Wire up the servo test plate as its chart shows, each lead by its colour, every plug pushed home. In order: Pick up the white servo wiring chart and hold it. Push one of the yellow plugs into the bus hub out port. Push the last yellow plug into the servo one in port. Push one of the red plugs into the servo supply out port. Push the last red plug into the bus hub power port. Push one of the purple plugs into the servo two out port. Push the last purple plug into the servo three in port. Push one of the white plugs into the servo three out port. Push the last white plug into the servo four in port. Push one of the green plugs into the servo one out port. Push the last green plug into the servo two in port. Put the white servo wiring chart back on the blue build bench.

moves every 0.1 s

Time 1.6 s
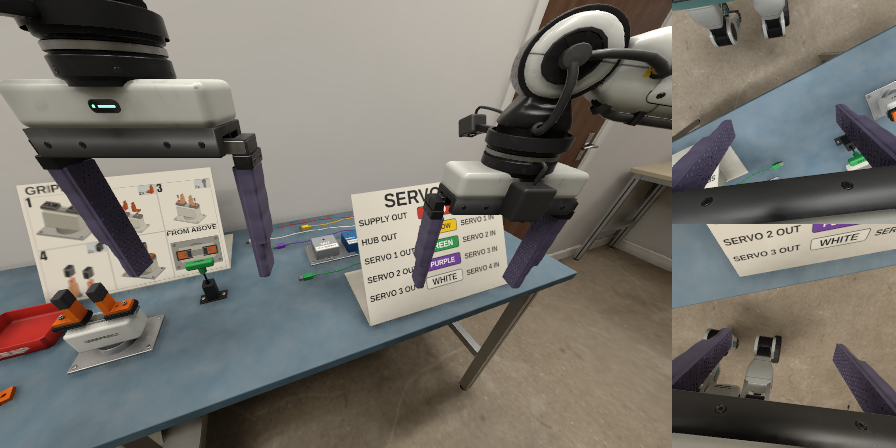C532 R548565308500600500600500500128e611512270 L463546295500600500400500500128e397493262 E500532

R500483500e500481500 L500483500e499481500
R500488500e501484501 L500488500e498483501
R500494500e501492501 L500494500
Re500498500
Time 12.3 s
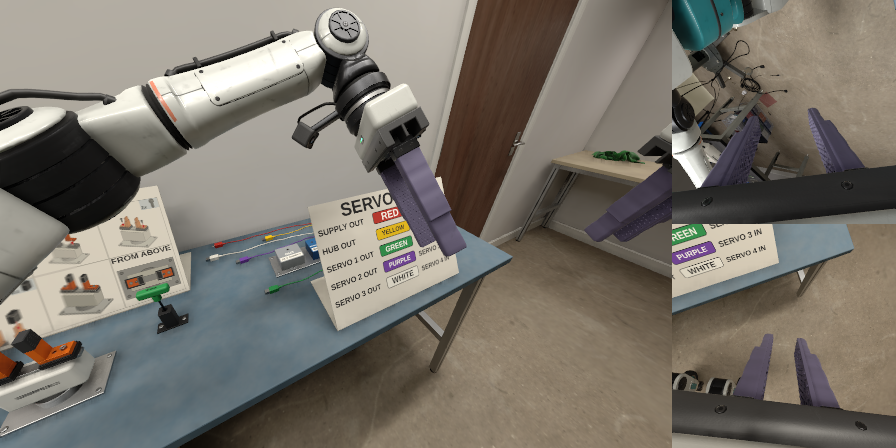C532 R603551319500595530600500500028e632521239 L532545304548576456500550587060e441518295 E500532

B500500430
B500500426
B500500424
B500500424
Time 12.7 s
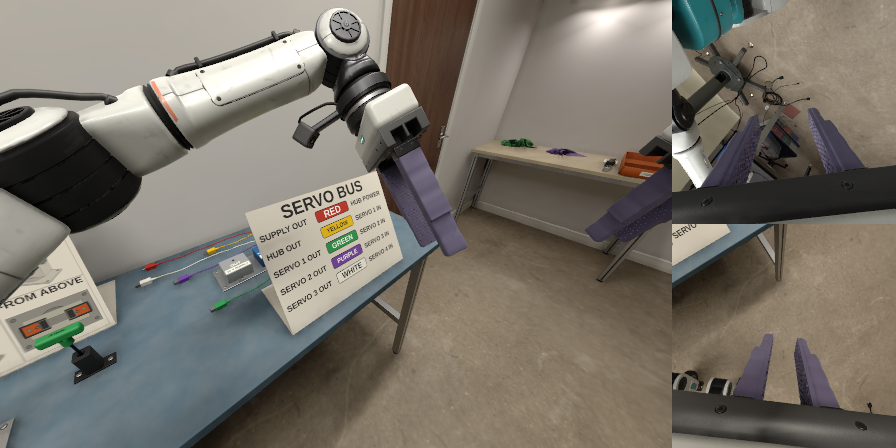C532 R603551319500595530600500500028e632522239 L533545304548576456500550586060e441518295 E500532

R500500499500501500500 B500500425
B500500428
B500500432
B500500439
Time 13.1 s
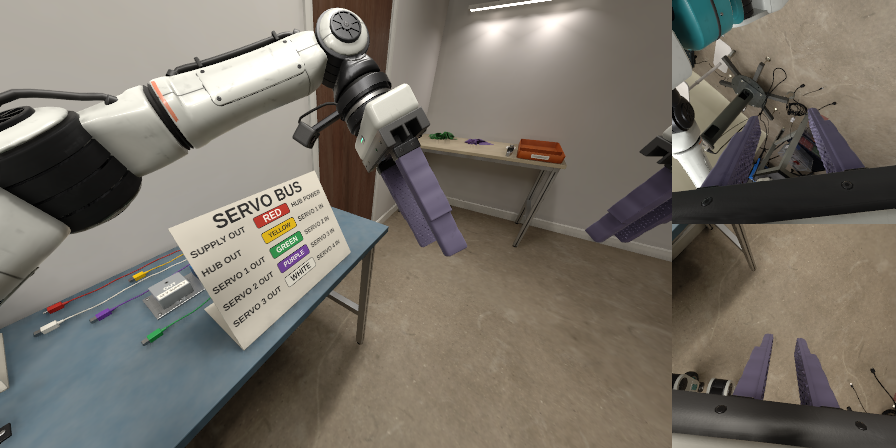C532 R603551318500595530600500499028e633522239 L533545304547576456500550587060e441518295 E500532

R500500501 B500500446
B500500455
R499500501 B500500464
B500500475
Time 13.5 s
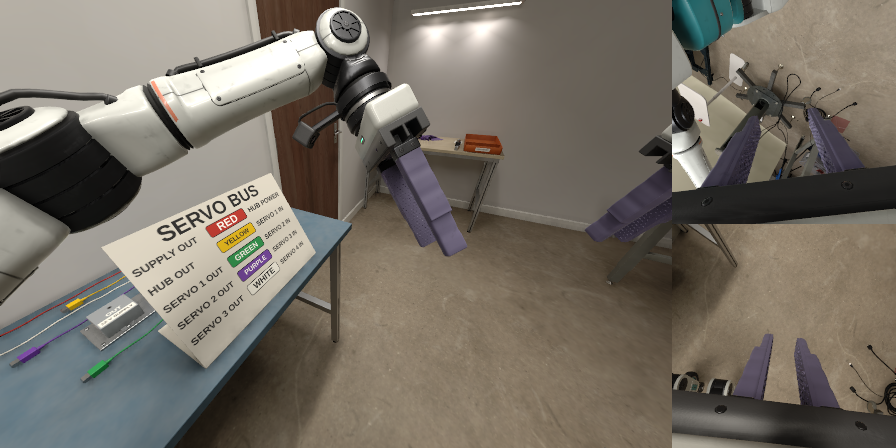C532 R603551319500595530600500499028e632522239 L533545304547576456500550587060e441518295 E500532

L499500500 B500500486
R499500501499499500500 L498500501 B502500494
B510500496
B523500493
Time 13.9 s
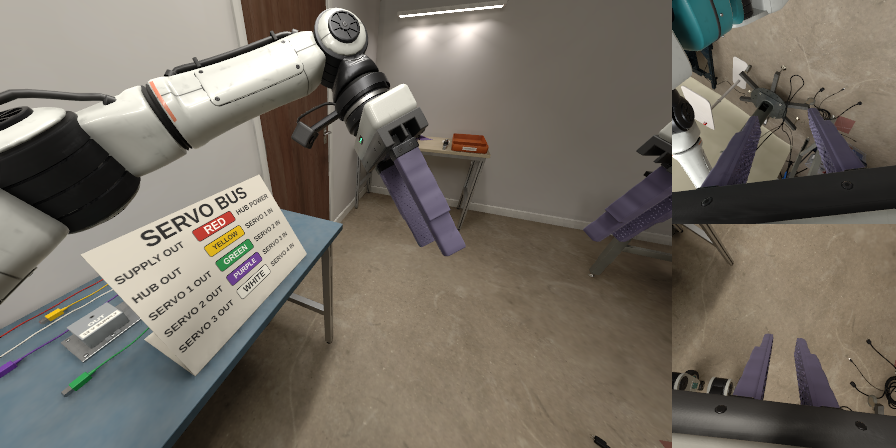C532 R602551319500596530600500500028e632521240 L532545305548576456500550587060e441518296 E500532

R500501502 B536500488
B546499483
B554499480
L501500500 B559499478
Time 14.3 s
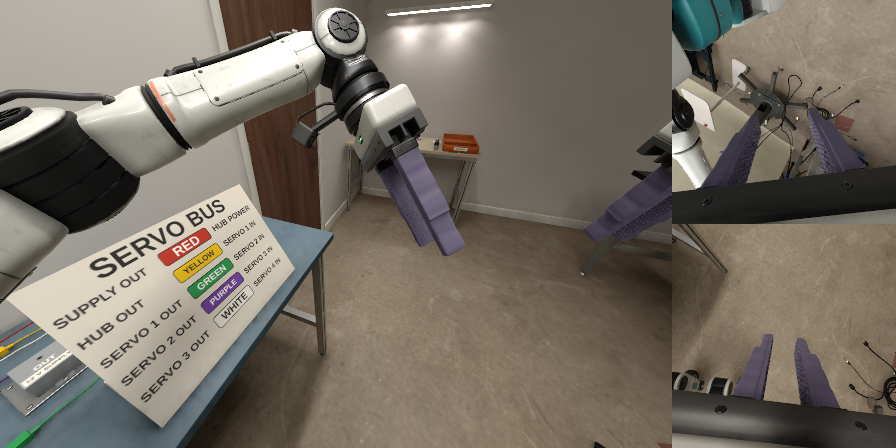C532 R602551319500596529600500500028e632521240 L532545305548576456500550587060e441518295 E500532

B561499478
B560499478
B556499480
R501500499 B549499482
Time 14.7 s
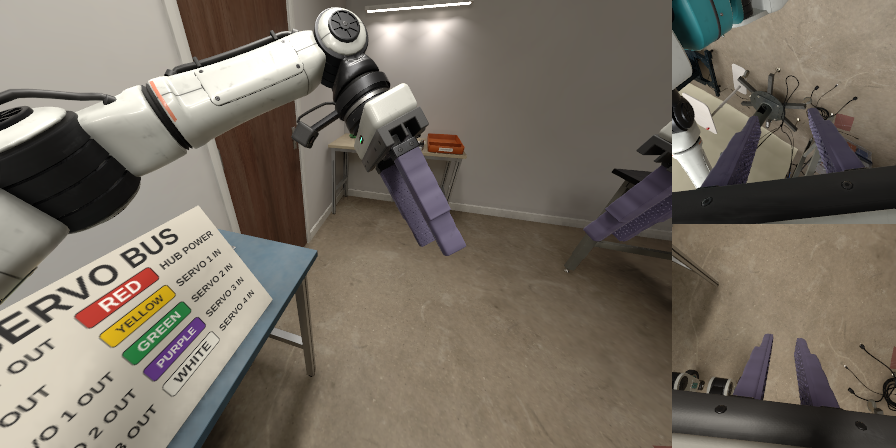C532 R602551319500596529600500500028e632521239 L532545304548576456500550586060e441518295 E500532

R500500499 B539499486
B527499490
B514500495
B503500500
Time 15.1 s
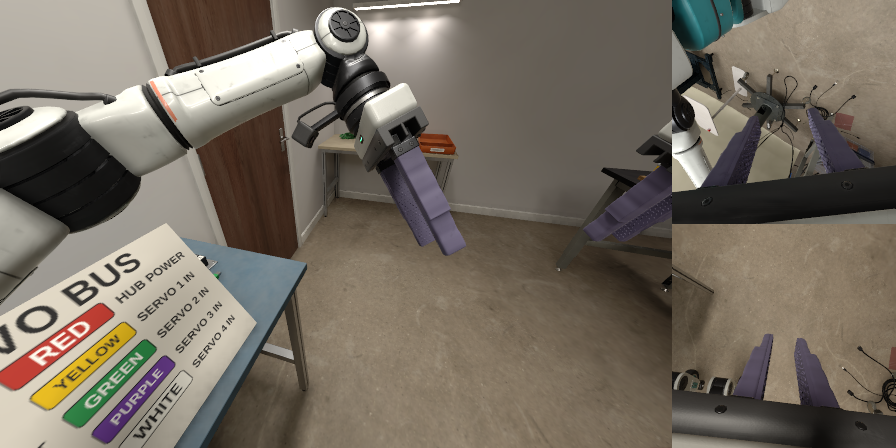C532 R602551319500596529600500500028e632521239 L532545304548576456500550586060e441518295 E500532

B500500508
B502500516
B505500523
B507500531
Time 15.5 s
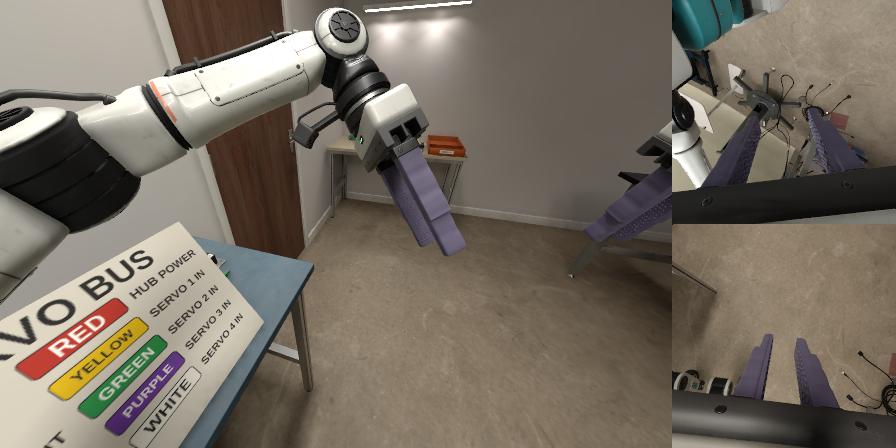C532 R602551319500596529600500500028e632521241 L532545304548576456500550587060e440518295 E500532

R499500501 L499500500 B509500538
B510501545
L499500501 B512501552
B513501558
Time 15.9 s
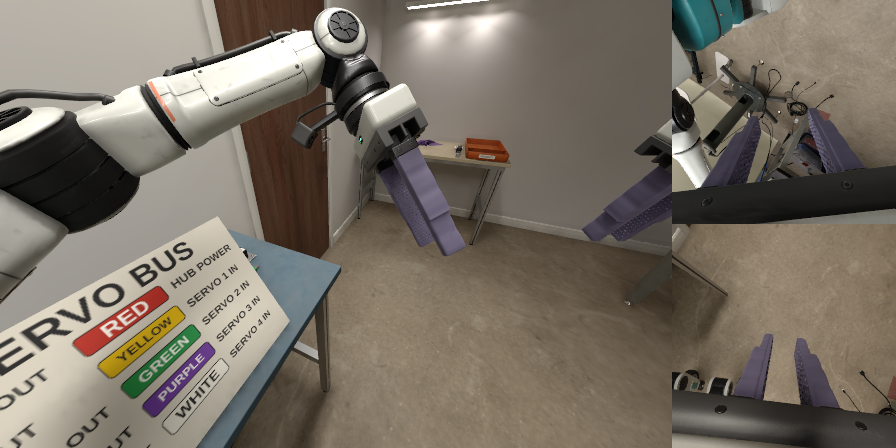C532 R602551319500596529600500500028e632521240 L532545304548576456500550587060e440518295 E500532

B513500563
B514501568
R499499500 B515501572
B516501575
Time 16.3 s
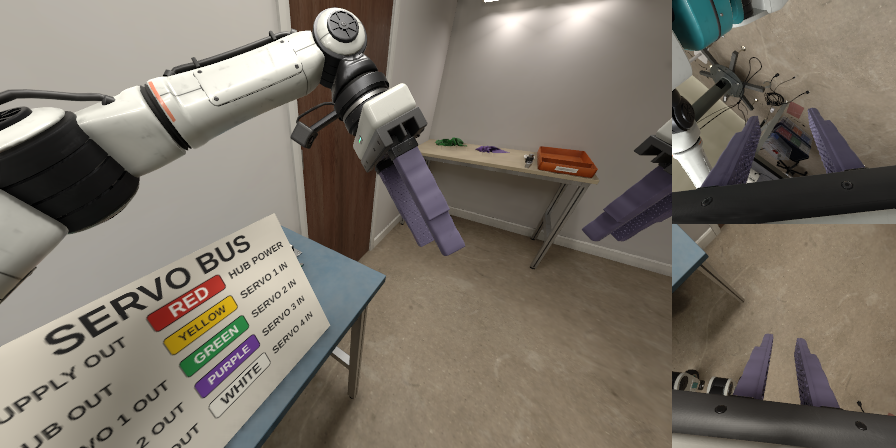C532 R602551319500596529600500500028e632521240 L532545304548576456500550587060e440518295 E500532

B516501577
B516501579
L499500500 B517501581
B517501581
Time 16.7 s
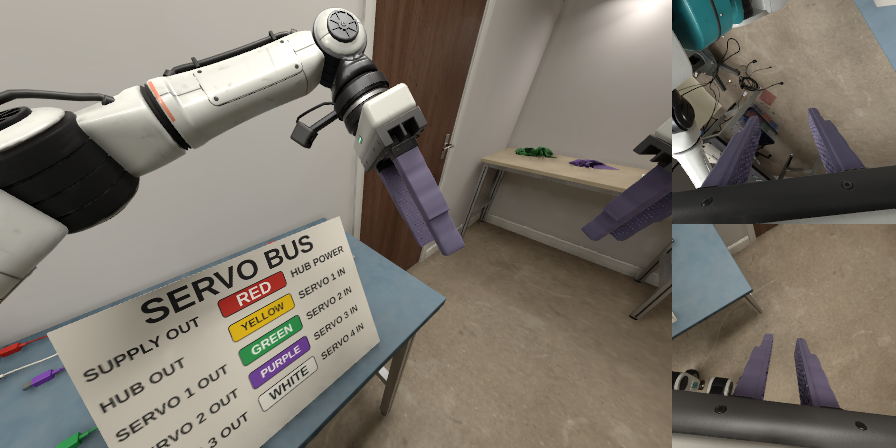C532 R602551319500596529600500500028e632521240 L532545305548576456500550587060e440518295 E500532

B517502580
R500500500 B516502578
B516501576
B515501574
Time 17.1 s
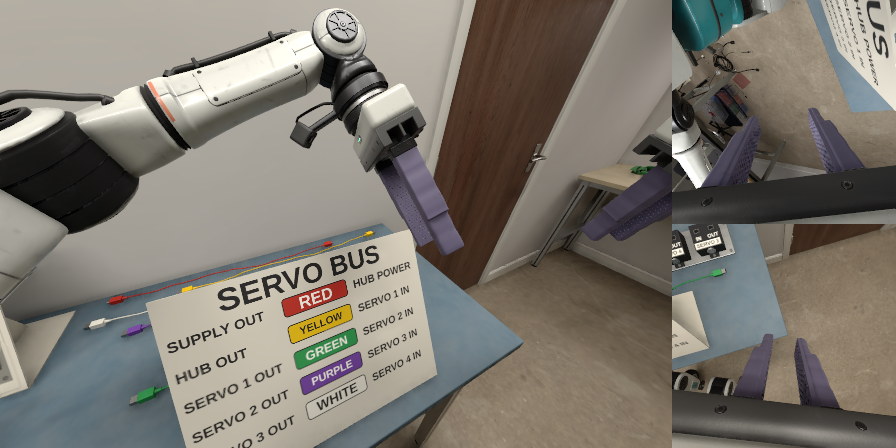C532 R602551319500596529600500500028e631521245 L532545305548576456500550587060e438518294 E500532

B514501570
L500500499 B514501565
B513500560
B511500554
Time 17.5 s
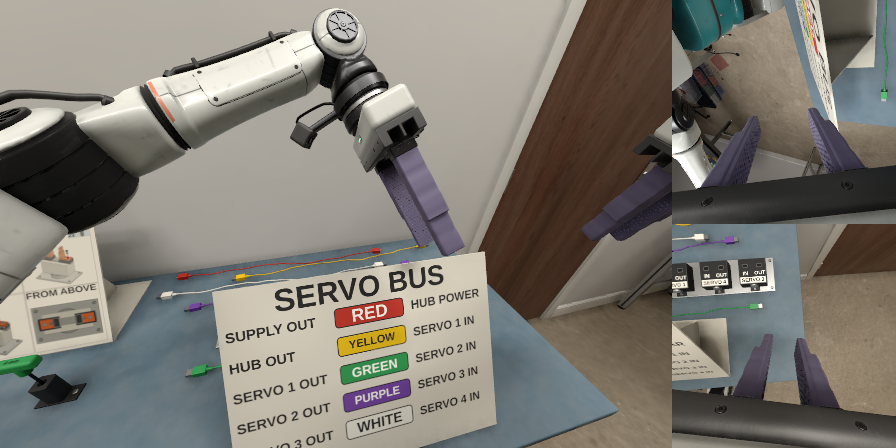C532 R602551319500596529600500500028e632521240 L532545304548576456500550587060e440518295 E500532

R501500499 B510501548
B509501542
L500500500 B507500535
B505500527
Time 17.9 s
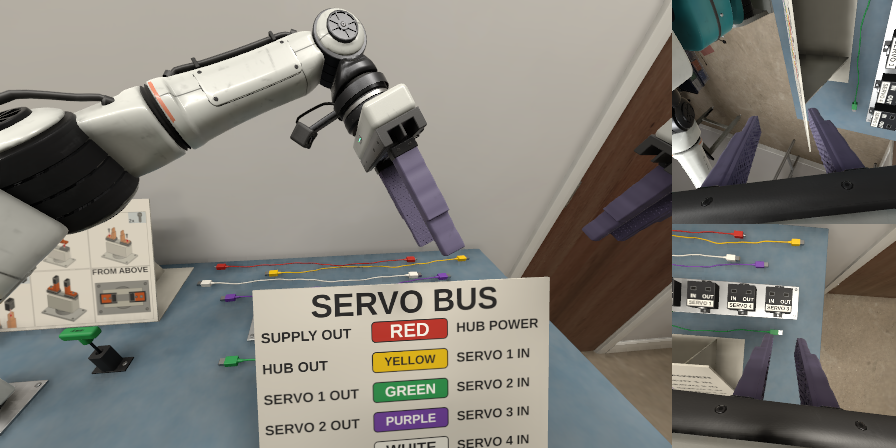C532 R602551319500596529600500500028e632521241 L532545304548576456500550587060e440518294 E500532

R501500499 B504500518
L501500499 B502500511
R501500499
hold
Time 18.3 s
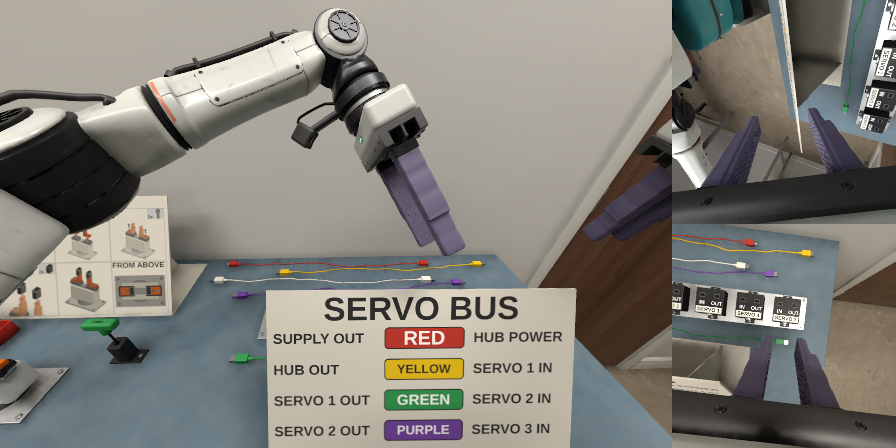C532 R602551319500596529600500500028e632521239 L532545304548576456500550587060e441518295 E500532

hold
hold
hold
E488508
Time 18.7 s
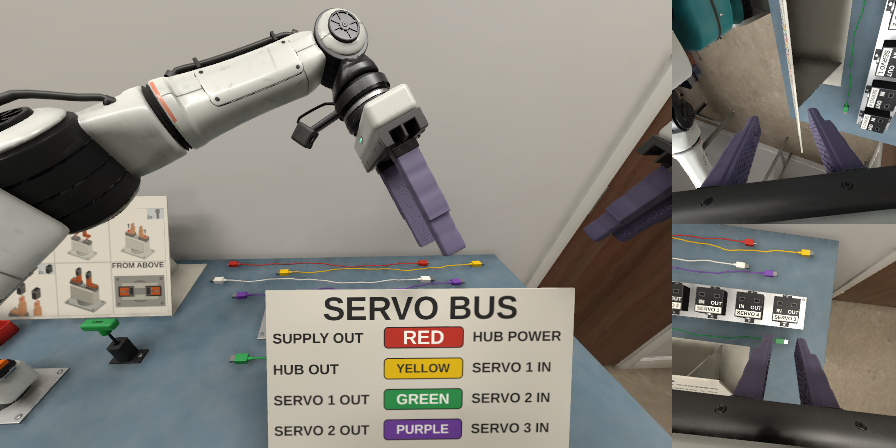C532 R602551319500596529600500500028e632521239 L532545304548576456500550587060e441518295 E500532

E463525
E437542
E425550
E436543
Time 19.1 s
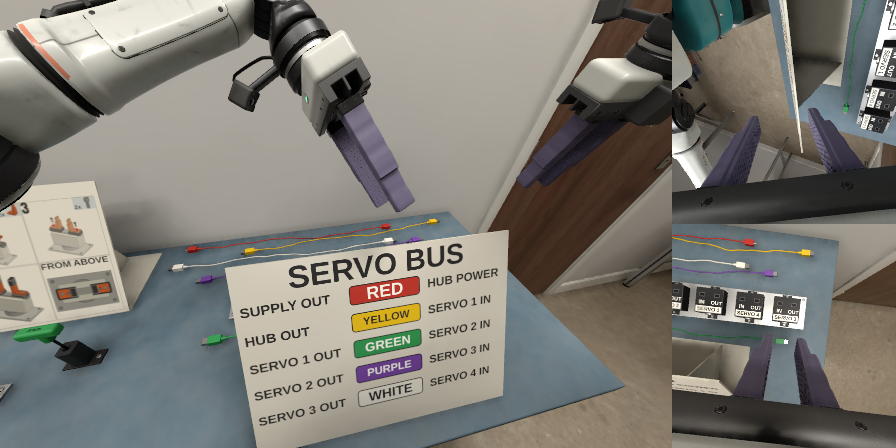C541 R580548340494596529598500522028e626518269 L515542311556576467481550585060e427514282 E488541

hold
hold
hold
hold
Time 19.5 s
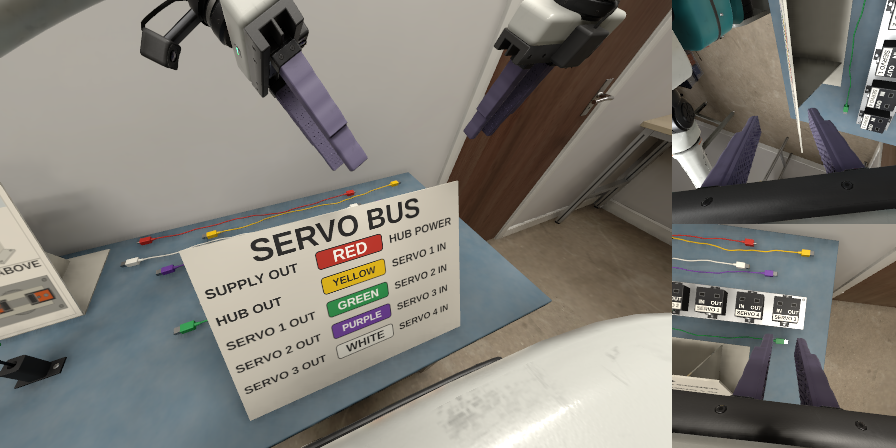C546 R564546350490596527594500534028e620516286 L504540313560576475470550581060e421512272 E480546

hold
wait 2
L500504500500500500489
L499510499
L499517496
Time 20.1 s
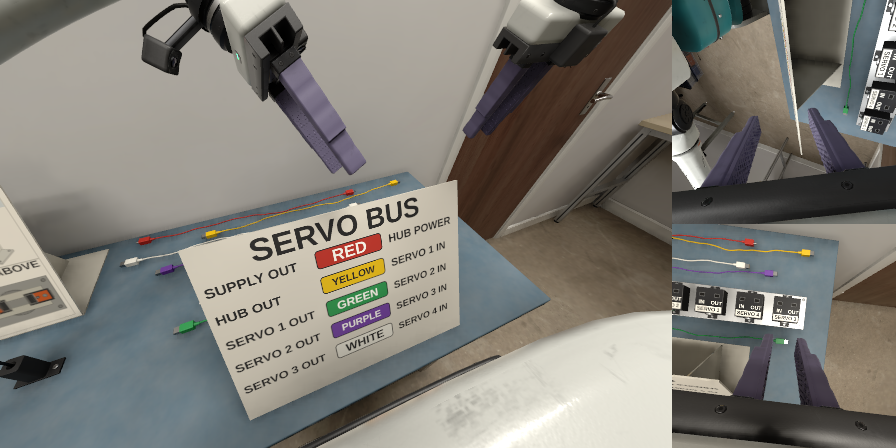C546 R564546351490596527594500535028e620516286 L503542313560576475470550581060e420514272 E480546

L499523494
L501529491500499500500
L502533489e484514497
L503534486e486512497
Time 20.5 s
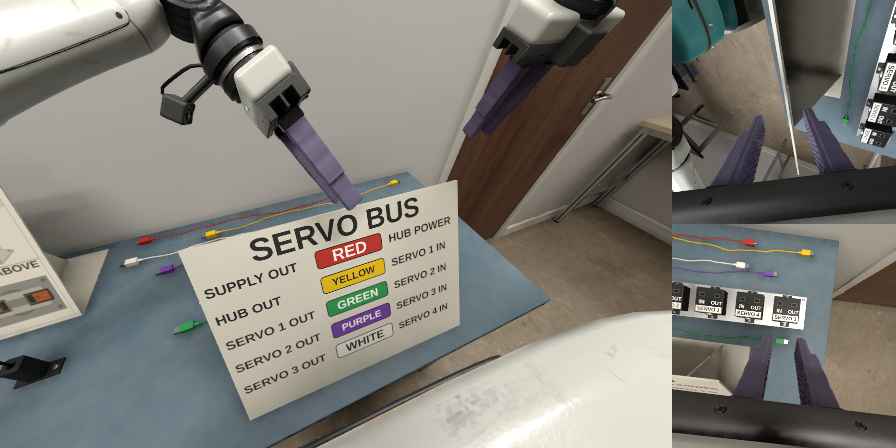C546 R564546351490596527594500535028e620516286 L504554309560576476469550581049e413520272 E480546

L504531485
L504525486
L504520489
L503514493
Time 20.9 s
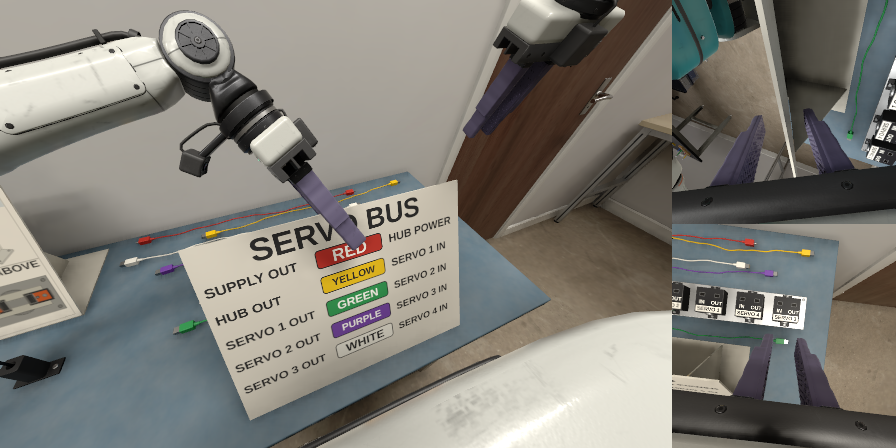C546 R564546351490596527594500535028e620516286 L506566303560576476469550581049e409525271 E480546

L502508496
hold
hold
L500500500500500500460
L500500500500500500460
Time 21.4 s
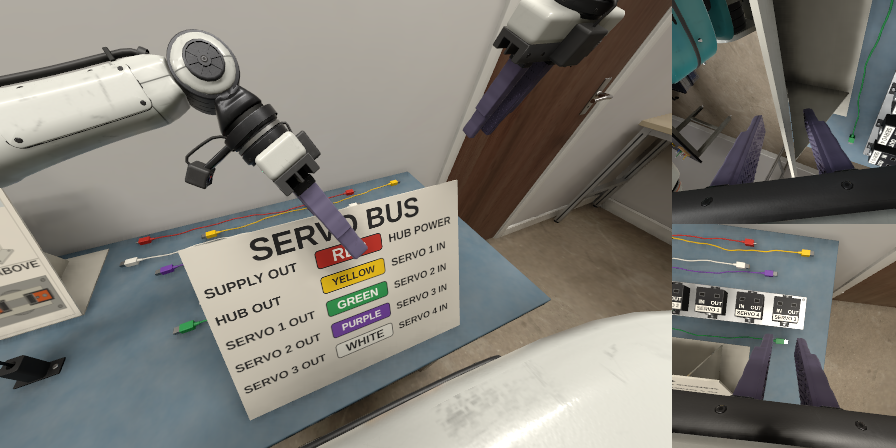C546 R564546351490596527594500535028e620516286 L506568302560576476469550581049e408526271 E480546

L500500500500500500460
L500500500500500500460
L500500500500500500476
hold
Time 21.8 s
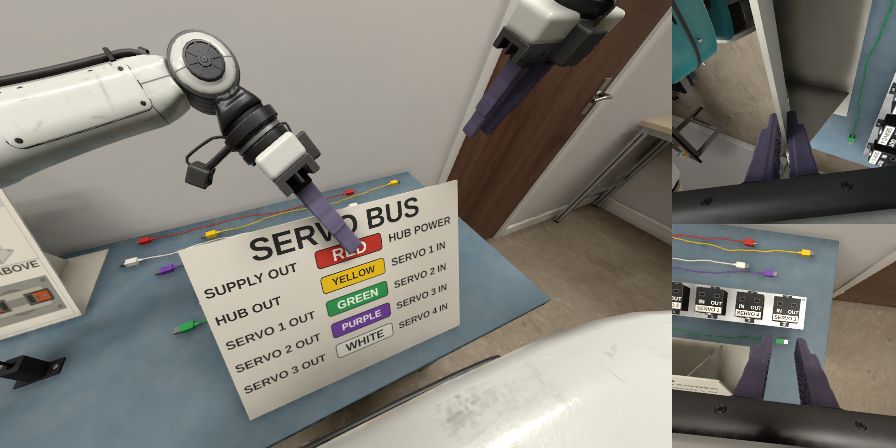C546 R564546351490596527594500535028e620516286 L506568302560576476469550581009e408526271 E480546

hold
hold
hold
hold
hold
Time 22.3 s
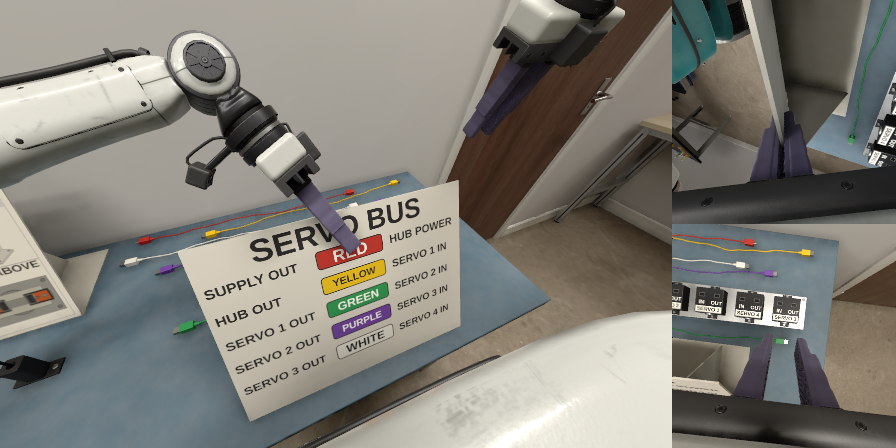C546 R564546351490596527594500535028e620516286 L506568302560576476469550581003e408526270 E480546

hold
hold
hold
L499498500
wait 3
L501497499
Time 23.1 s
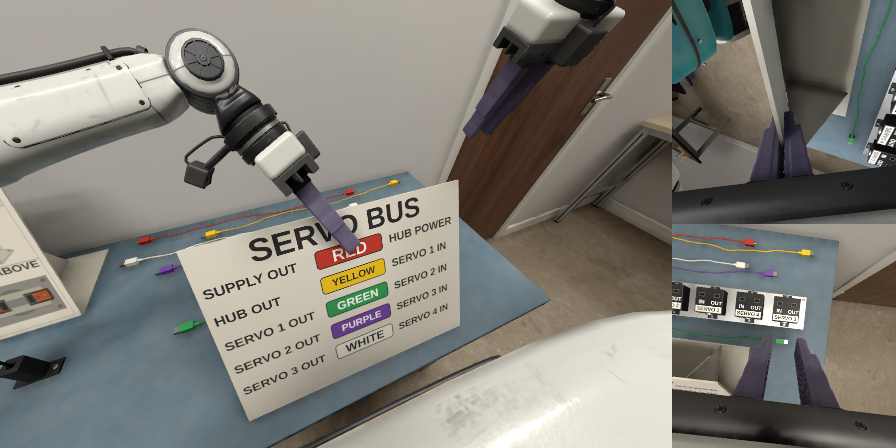C546 R564546351490596527594500535028e620516286 L506568302560576476469550581003e408526270 E480546

L501493498
L502489495501500500500
L502486494503500501500
L503485492505500502500e498483495
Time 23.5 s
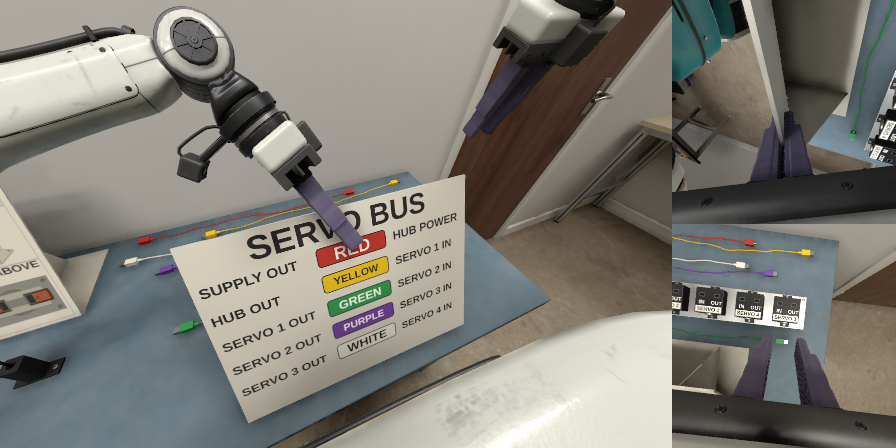C546 R564546351490596527594500535028e620516286 L507564300559577478469547582003e408523270 E480546

L504484489506501502500
L504485488507501503500
L504487488508500503500
L504488489508500502500
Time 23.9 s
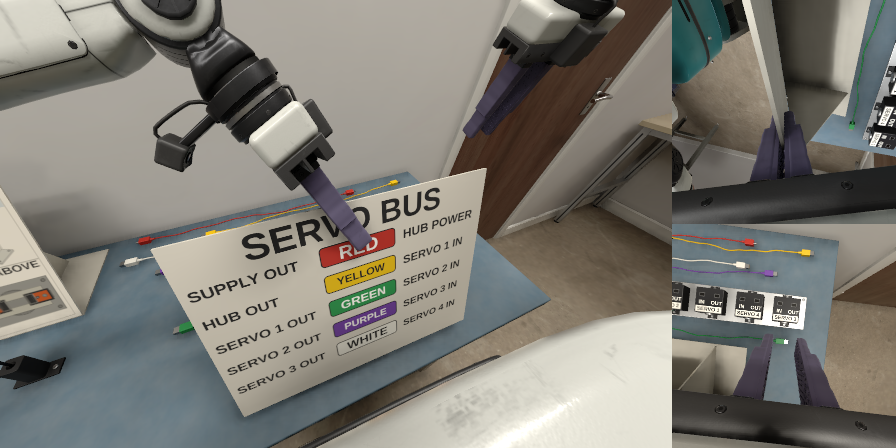C546 R564546351490596527594500535028e620516286 L508558296556582486467538587003e407515267 E480546

L503489491506501502500
L502492494504501502500
L502496496503500501500
hold
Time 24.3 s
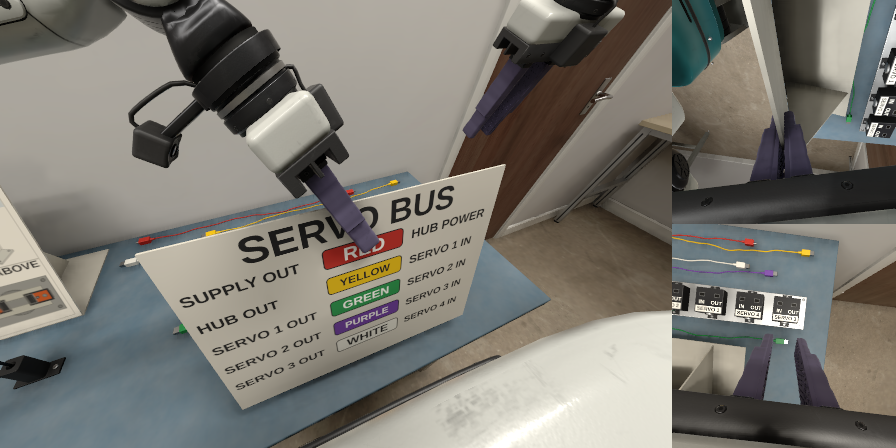C546 R564546351490596527594500535028e620516286 L510555292553584494466528590003e407510265 E480546

hold
hold
L500499500
B499500500
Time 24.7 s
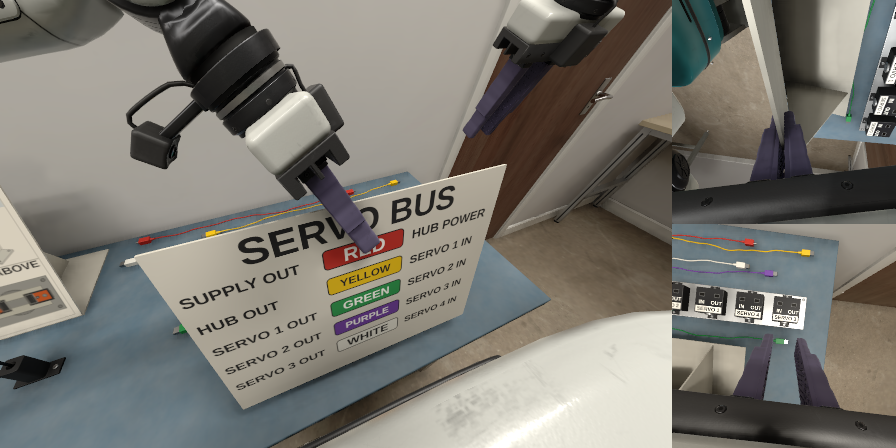C546 R564546351490596527594500535028e620516286 L510554292553584494466528590003e407510265 E480546

B494500503
B485500509
B475500515
B464499520
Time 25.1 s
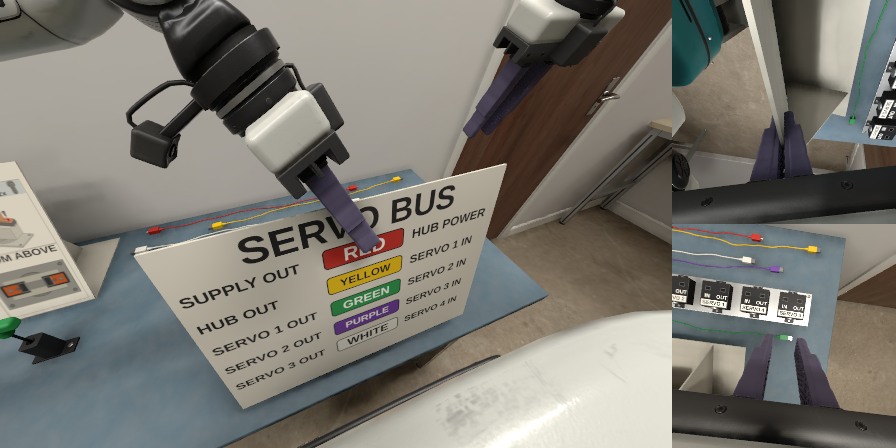C546 R564546350490596527594500535028e620516287 L510554292553584494467528590003e406510267 E480546

B455499525
R500499499 L500499499 B448499530
B443498533
B438498536
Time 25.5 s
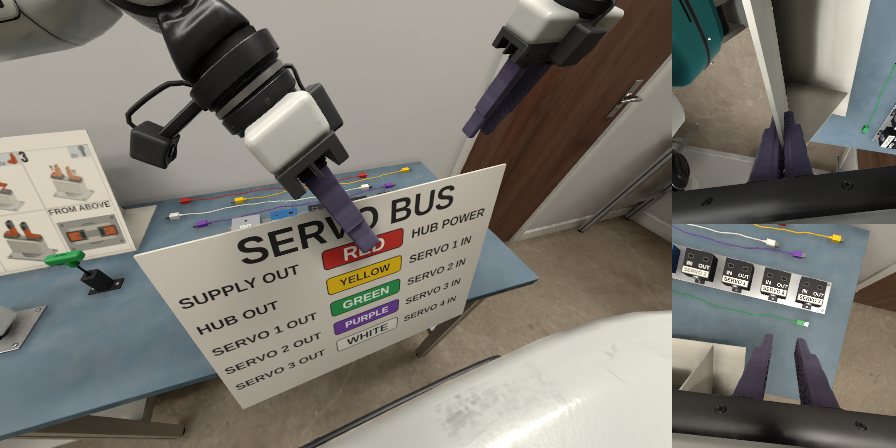C546 R564546351490596527594500535028e620516288 L510554292553584494466528590003e406510269 E480546

B435498537
B435498538
B436497537
B438497536
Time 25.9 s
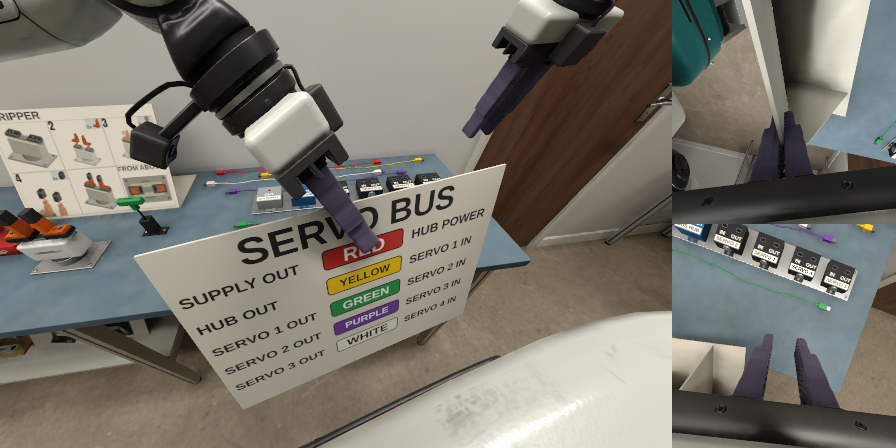C546 R564546351490596527594500535028e620516287 L510554292553584494466528590003e407510265 E480546

B442498533
L500499500 B449499530
B456499526
B465499521
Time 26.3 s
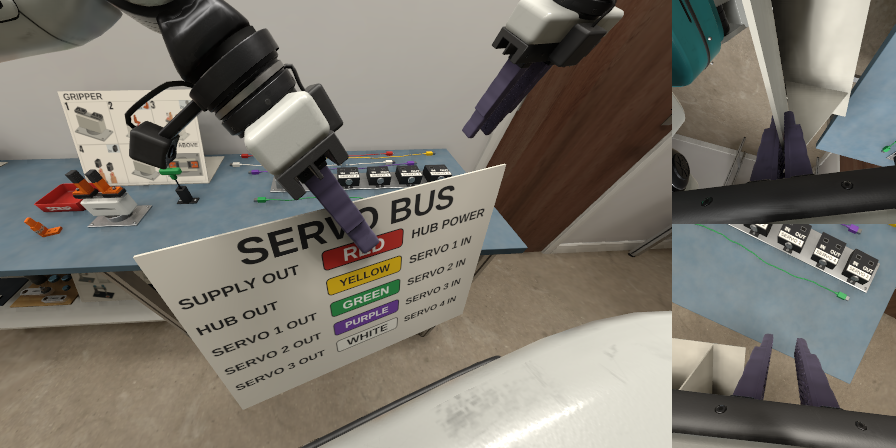C546 R564546351490596528594500535028e619516288 L510554292553584494466527590003e406510268 E480546

B474500515
R501501501 B485500509
L500500501500500500500 B494500503
L500500502
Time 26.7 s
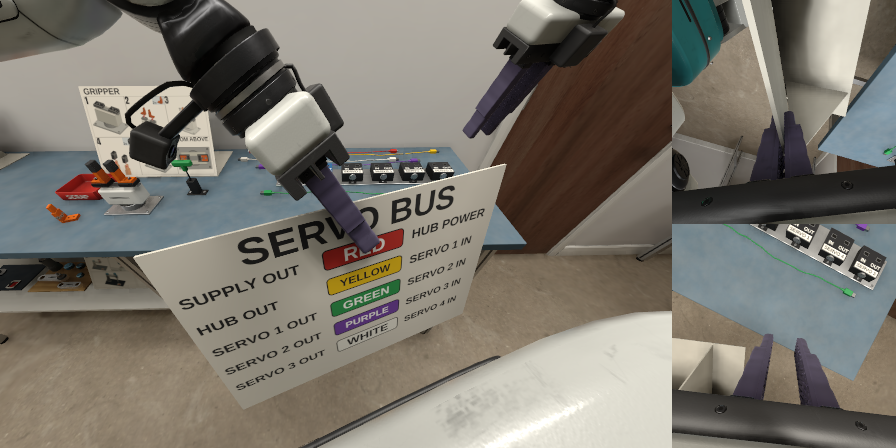C546 R564546351490596528594500535028e620516286 L510554292553584494466527590003e407510265 E480546

hold
hold
hold
hold
hold
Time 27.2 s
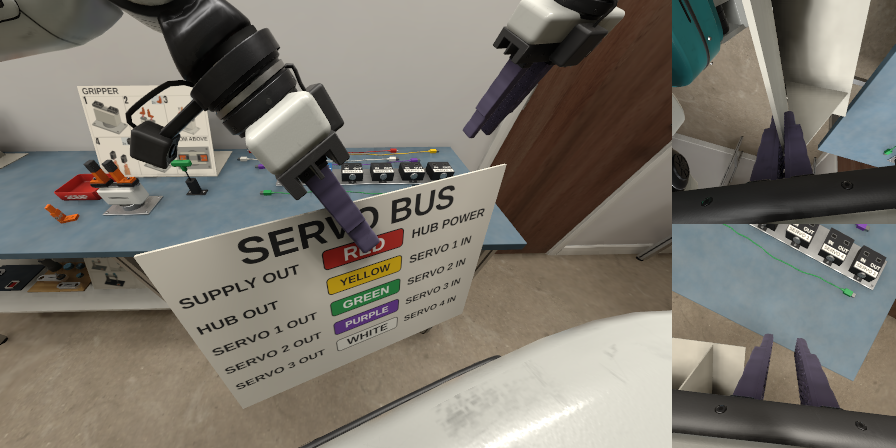C546 R564546351490596527594500535028e620516286 L510554292553585494466527590003e407510265 E480546

L496500499
L491501498
L485502497
L479503495
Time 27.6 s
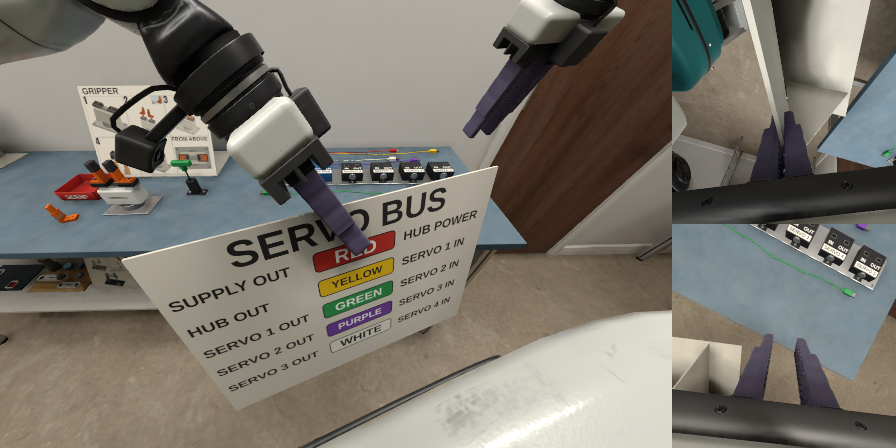C546 R564546351490596527594500535028e620516286 L506555291553584494466527590003e403511263 E480546

L472505493
L465506492e472508480
L458508491e469509475
L454509490e468512471
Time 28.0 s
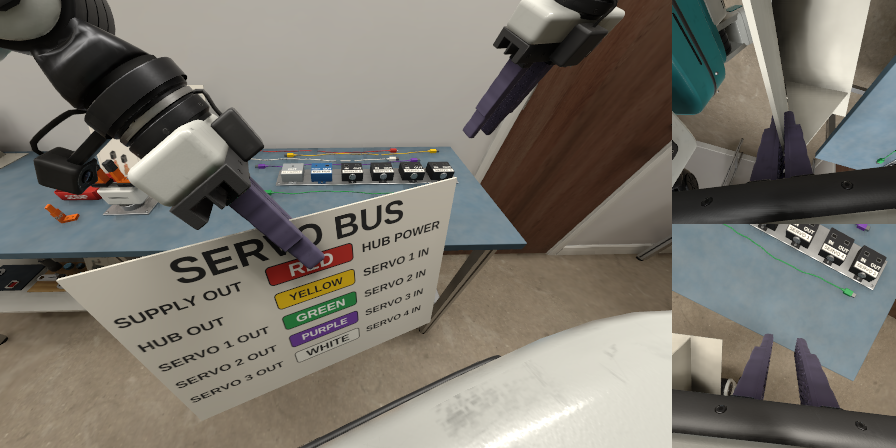C546 R564546351490596527594500535028e620516286 L493558289554584495466527590003e391516254 E480546

L453509489500500501500
L452509489
L452509489
L452509489500501500500e477513463
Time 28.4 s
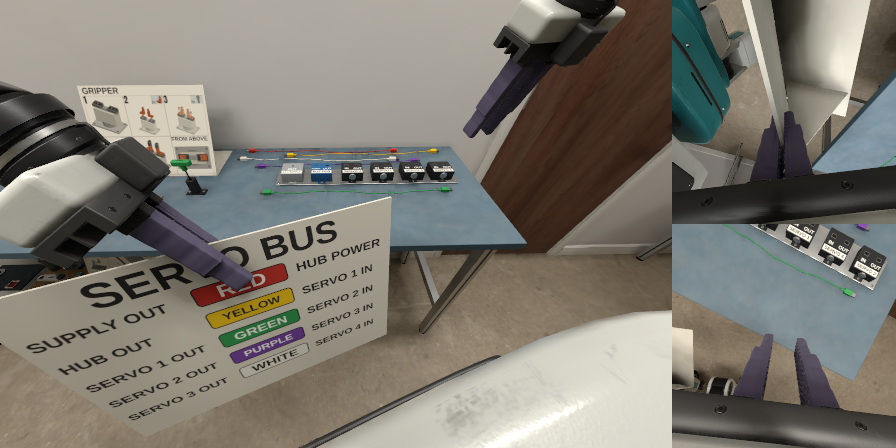C546 R564546351490596527594500535028e620516286 L469562283553585495466526590003e378523239 E480546

L451509490
L451509490
L452509489
L452509489500500501500
